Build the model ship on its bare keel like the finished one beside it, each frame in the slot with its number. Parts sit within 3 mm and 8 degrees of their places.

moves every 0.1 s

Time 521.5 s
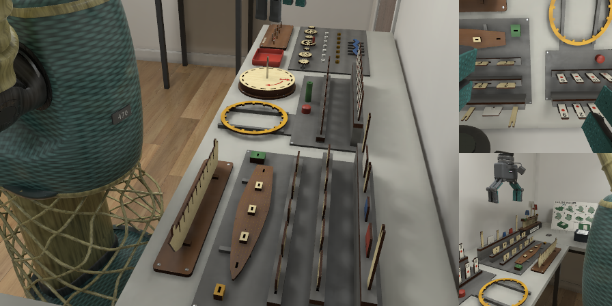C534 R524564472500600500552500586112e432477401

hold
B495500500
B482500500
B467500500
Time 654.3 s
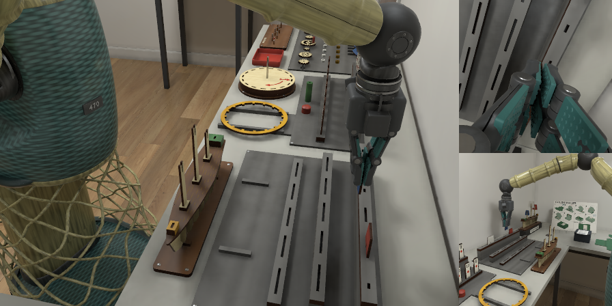C534 R551607397500600500600500493004e439508388

R455476526500467500500e461476485
R450481530500463501500e460480482
R449485531501463501500e462486481
R449488531501463501500e463490480
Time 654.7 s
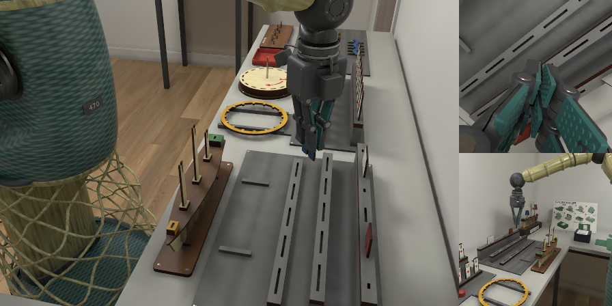C534 R529599410501600500589499546004e422499381

R448490531500463501500e465493479
R448492531500462501500e468496480
R448494531501462502500e470499480
R448497531501464502500e473502480
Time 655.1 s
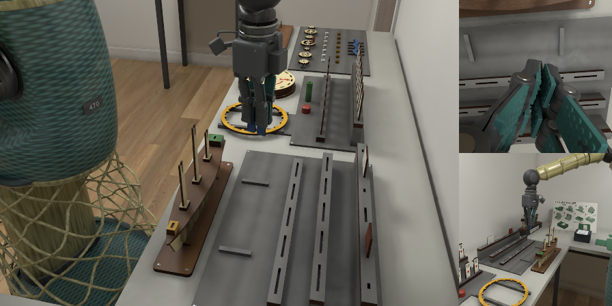C534 R506595424500600501550499587004e407496373

R449499530501467501500e476503482
R455502527501477501500e480501488
R462506524501488501500e485498495
R473510517e492498499
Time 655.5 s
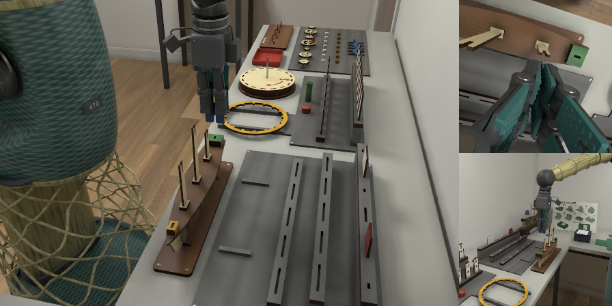C534 R488597435500600501523499597004e397496368

R483513511500499501500e498500500
R492512505e503502499
R498510502
hold
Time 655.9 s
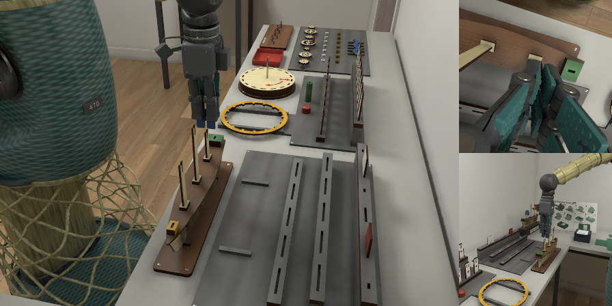C534 R485601437499600501523499597004e398496368

R500502500
hold
hold
R500504500
R500509501
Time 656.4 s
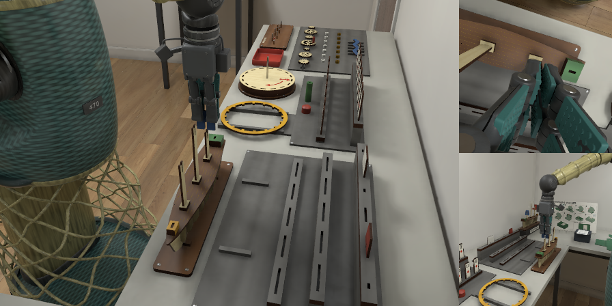C534 R485602437499600501523499597004e398496368

R500512501
R500513500
R500512500
R500511500
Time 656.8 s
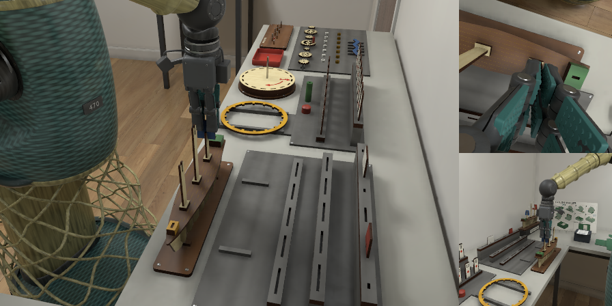C534 R485608437499600501523499597004e401497369

R500511500e506504499
R500510500e506504499
R500506500e503502500
Re501501500
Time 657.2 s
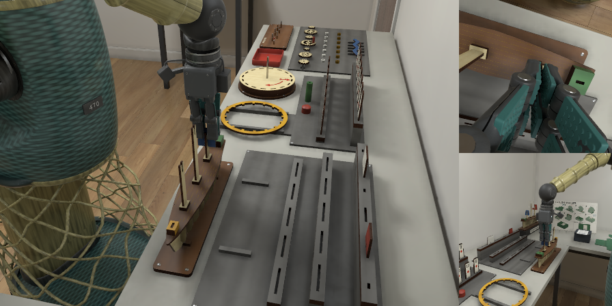C534 R485612437499600501523499597004e403498368

hold
hold
R500500501500500500510
hold
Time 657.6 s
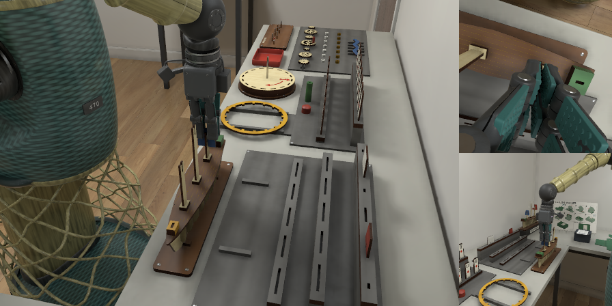C534 R485612437499600501523499597006e403498368

hold
hold
R500499500
R500493500
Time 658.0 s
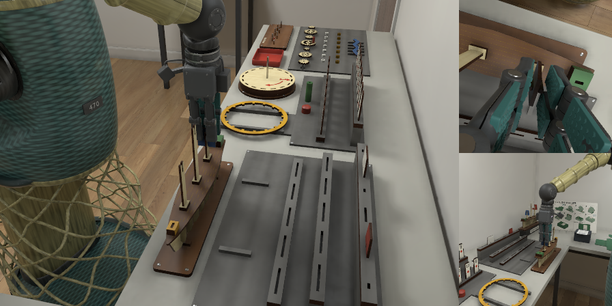C534 R485611437499600501523499597016e403498368

R501485500
R505475500499503500500e492495502
R511468499499507500506
R526470497500517500500
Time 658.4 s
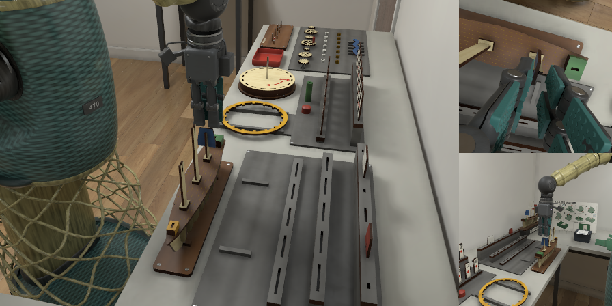C534 R487601436500600501528500596020e399495370

R541476496500527500500
R551486495500532500500e527491529
R556494494500533500500e534496529
R556501493500534500500e538499531
